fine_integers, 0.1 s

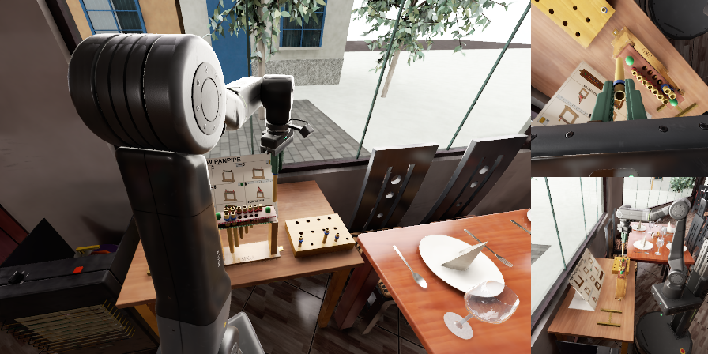R 355 -351 409, 0 0 -100, -45 89 0, 13. Base. Camera -94 -46 766, 70 -41 -59, -51 -86 0
35497,-35140,40922,7337,-30519,56,1330,0,0,0

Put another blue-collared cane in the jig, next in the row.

36486,-30104,42969,7341,-30539,-22,843,2,-8,0
